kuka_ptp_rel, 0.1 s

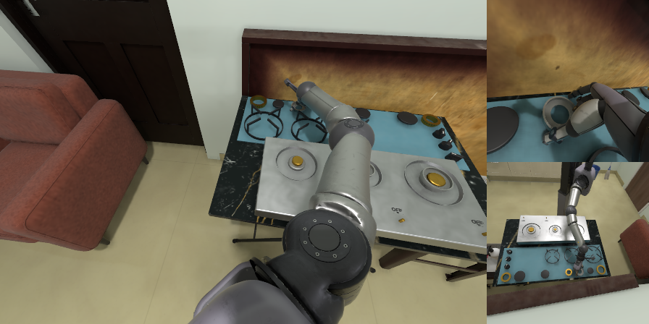R joints 70 73 93 45 -120 -44 95, 478 -689 737, 41 -4 -91, -10 -100 0, 53, tips 13 -6 105, 13 84 105, 5 37 62, -8 34 56. Torso joints 632. Base. Head -40 55. Camera 106 -49 1294, 44 -37 -82, -64 -77 0

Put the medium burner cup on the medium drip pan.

GRIP(53.4)
